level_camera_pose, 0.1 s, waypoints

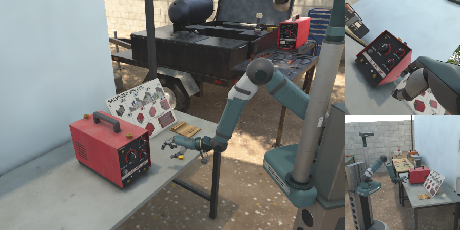R -34 708 1010, -68 71 20, -69 -70 16, 28, tips 15 17 124, 15 75 125, 6 44 74. Base. Camera 816, -1 46 89, 100 2 0
R491677502432571520431430516028t500500500i500500500m500500500 B500500500

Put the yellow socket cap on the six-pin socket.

R494678506438577516427436526028i500501500m500500501
